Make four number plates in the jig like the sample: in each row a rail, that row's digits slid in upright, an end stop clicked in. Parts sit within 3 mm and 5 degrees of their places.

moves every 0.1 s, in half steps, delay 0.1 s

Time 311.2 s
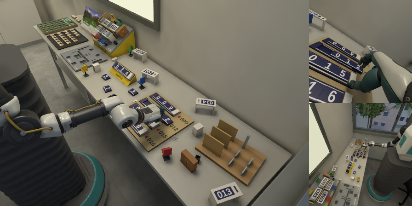C543 R497671408521594527577467555053t534522625i524591625m506589627r490539571l478538561e397616353

Rt520567456i502540477m498553477r494592532l482566535
Rt492554462i501520485m498533479r494590500l481580508
Rt485531478i500510490m499513489l486557485
Rt492509493i499502499m500502498
Rt497494506i493480517m499482513r500495504l498503497
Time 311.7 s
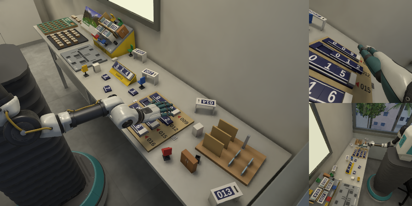C543 R497671409521594527577467555029t561602575i526640599m504651604r483638604l458618590e397616353

Rt493478513i490446529m499429518r502457517l501483511
Rt482465512i493420522m501401486r505414498l512441512
Rt470457501i498432506m503421458r506416460l519423481
Rt472463493m502466458r505451451l516444459
Rt482477495i501487497l510480463
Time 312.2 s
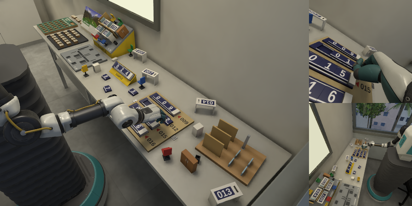C543 R497671408521594527577467555000t535561586i517556627m505546589r489544588l472546587e397616353

Rt493492497i500496499m500498493
Rt496496498i500495499m500500495r500500494l501500495
R499506502i500496499l500500498
R499524502501498498500t498498499i500499500r500500496
R499530502
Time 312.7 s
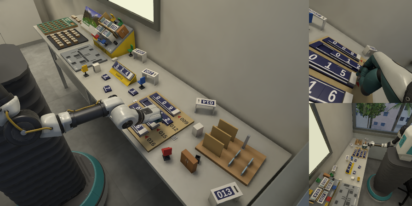C543 R497673409521594527576467556000t522544580i517547624m506544575r490540567l478539560e397616353

R499522502
R499516502
R497516501
R497516501
R496526498
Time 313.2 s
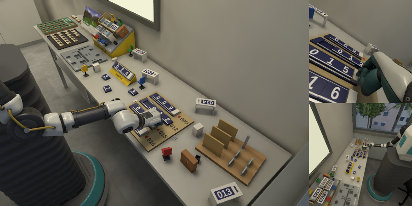C543 R498678409522594528576466556000t521544580i517547624m506544575r490540566l478539560e398616356

R494532498i500502501
R494540498
R494542498i499503501
Ri499503501
R493542497
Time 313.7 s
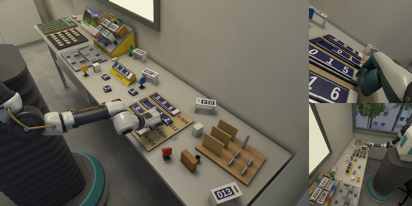C543 R498678409524593529575464555000t521544580i518544623m506544575r490540566l478539560e400616357

Ri499505502
hold
R491534496
R491520496
R493506497i499506502
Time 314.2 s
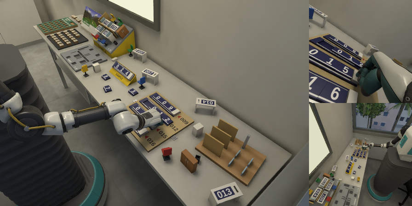C543 R498678409523593529575464556000t521544580i518545624m506544575r490540566l478539560e400616357

R494494500i499506502
R496484500i499506502
R497472501i499505501
R497472501i500499500
Ri500497499
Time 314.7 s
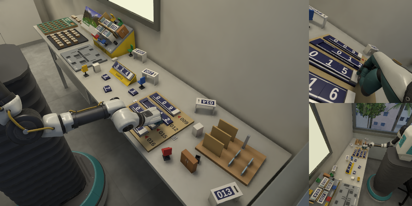C543 R498675409521594527576467556000t521544580i517551625m506544575r490540566l478539560e398616354

Ri500498499
hold
hold
R491502518
R481508531
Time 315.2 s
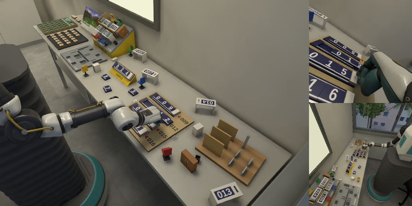C543 R497674409521594527576467556000t521544580i517548624m506544575r490540566l478539560e397616354

R482514527
R489516517
R495512507
R497506501
R502502494
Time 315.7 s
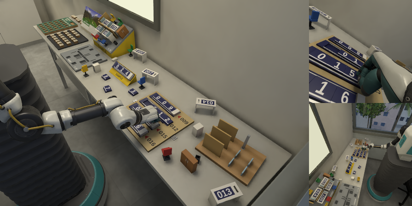C543 R495678414521594527576467556000t521544580i517548624m506544575r490540566l478539560e395618359

R503498493
R505496493
R504496495
Ri499503501
hold
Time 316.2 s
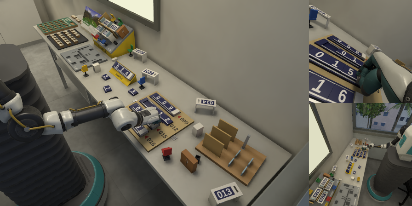C543 R496678412521594528576467556000t521544580i517547624m506544575r490540566l478539560e396617358

hold
R500494500
R497488503i500502501
R495474507
R493466508i500498499
R493476506
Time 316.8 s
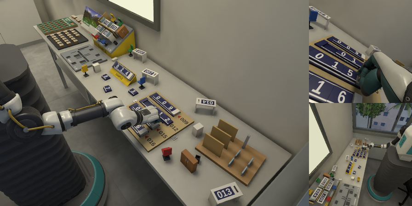C543 R495676413521594527576467556000t521544580i517550625m506544575r490540566l478539560e396617357

R497488503i500499500
hold
hold
R498484504497512507500
R500468504492526514500
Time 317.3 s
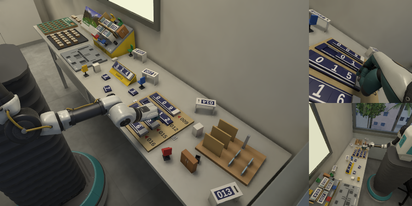C543 R495673413521594527576467556000t521544580i517548625m506544575r490540566l478539560e395617357

R500460506488532514500
R500460504488532514500
R500460504490532515500
R501462503490532515500
R501460503487532516500
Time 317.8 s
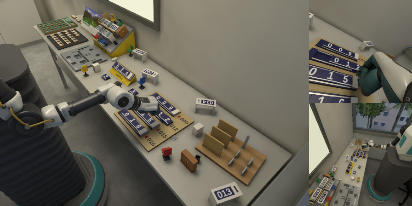C543 R495665413514598514592482536000t521544580i517548625m506544575r490540566l478539560e393619364

R498462504487532516500
R494466504488532514500
R490474504490528515500
R492484503494518510500
hold
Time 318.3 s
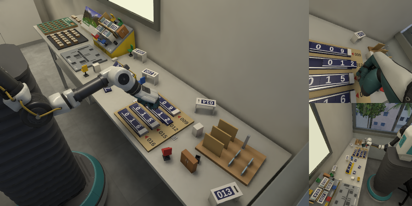C543 R494656413502600502600498509000t521544580i517548625m506544575r490540566l478539560e397618375

hold
hold
R497496501 B502503506
R497496501 B506509517
B510516530
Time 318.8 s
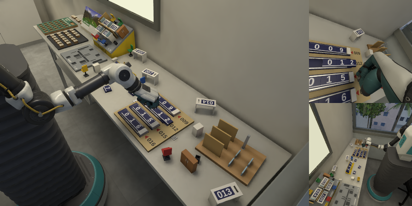C543 R493656414500600501600500506000t521544580i517548625m506544575r490540566l478539560e397618378

R499498508498500499500 B514523541
B518529552
B520533560
B522537568
R498498499 B523540573
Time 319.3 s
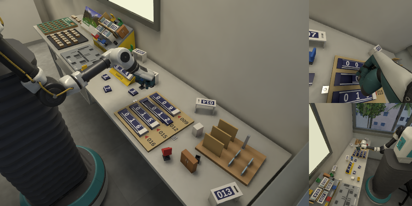C543 R488656455500600500597500522000t521544580i517548625m506544575r490540566l478539560e399618403

B524542576
B524542577
B524542576
B523540573
B521537567
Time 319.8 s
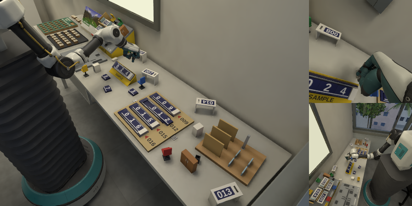C543 R464656520500600500587500549000t521544580i517548625m506544575r490540566l478539560e394618445

B519533560
B517528553
B514523543
B511517531
B507510519
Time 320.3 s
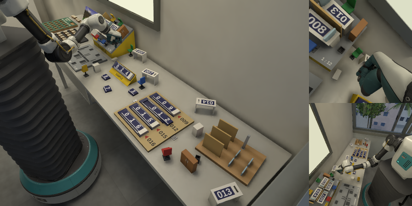C543 R434656564500600500575500567000t521544580i517548625m506544575r490540566l478539560e382618475

hold
hold
R502500495 B500500500
R503514496
R501526497
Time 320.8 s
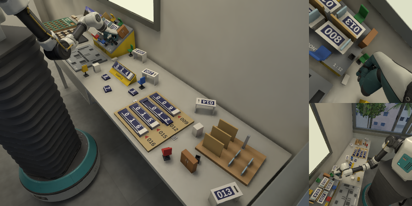C543 R429656569500600500572500569000t521544580i517548625m506544575r490540566l478539560e379618479

R499518498
hold
hold
hold
hold
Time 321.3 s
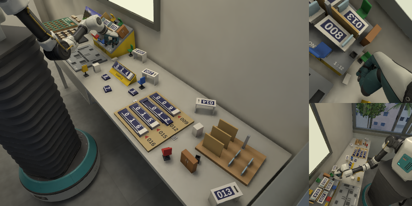C543 R429660569500600500572500569000t521544580i517548625m506544575r490540566l478539560e379618479

hold
Rt500501508i499508503m500500504
Rt498492529i500527505m499504522
Rt495468542i503542503m499527543
Rt495449532i505544497m500552543l501500500
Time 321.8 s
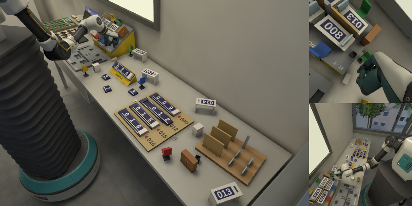C543 R429660569500600500572500569000t520541601i517566629m505545590r490540566l478539560e379618479

Rt496455513m501554525
Rt499473500i504517496m501533506
Rt499489498i503510497m501516500
hold
hold
